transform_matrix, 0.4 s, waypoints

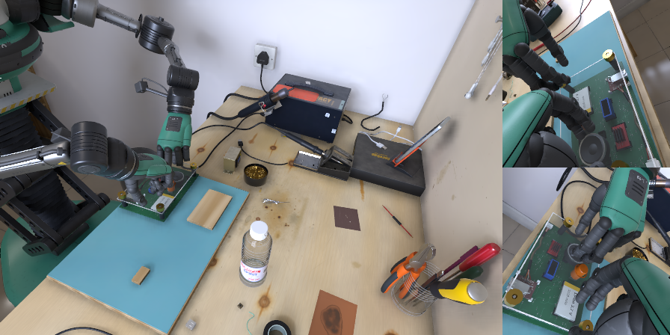R 568 -59 82, 1 -1 -100, 6 100 -1, 26, tips 15 26 125, 24 67 125, 6 67 126, -10 40 66, -22 40 59. L 533 65 61, 1 0 -100, -32 95 0, 34, tips 15 -23 124, 23 -72 125, 6 -71 125, -10 -40 65, -21 -39 59. Base. Camera 926 -400 558, -27 72 -64, 91 41 7
right matrix: -0.998 0.059 0.014 0.568 0.059 0.998 -0.008 -0.059 -0.015 -0.007 -1.000 0.082; gripper: 0.026; thumb: 0.015 0.026 0.125; index: 0.024 0.067 0.125; middle: 0.006 0.067 0.126; ring: -0.010 0.040 0.066; little: -0.022 0.040 0.059
left matrix: -0.949 -0.316 0.006 0.533 -0.316 0.949 -0.002 0.065 -0.005 -0.004 -1.000 0.061; gripper: 0.034; thumb: 0.015 -0.023 0.124; index: 0.023 -0.072 0.125; middle: 0.006 -0.071 0.125; ring: -0.010 -0.040 0.065; little: -0.021 -0.039 0.059
base: 0.000 0.000 0.000

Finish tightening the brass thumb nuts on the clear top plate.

right matrix: -0.986 -0.165 0.006 0.502 -0.165 0.986 -0.005 -0.069 -0.005 -0.006 -1.000 0.080; thumb: 0.015 0.026 0.124; index: 0.024 0.066 0.125; ring: -0.010 0.041 0.065; little: -0.021 0.040 0.059
left matrix: -0.949 -0.315 0.004 0.533 -0.315 0.949 -0.005 0.066 -0.003 -0.006 -1.000 0.052; gripper: 0.043; thumb: 0.015 -0.016 0.125; index: 0.024 -0.074 0.126; middle: 0.006 -0.074 0.126; ring: -0.010 -0.041 0.066; little: -0.021 -0.040 0.060
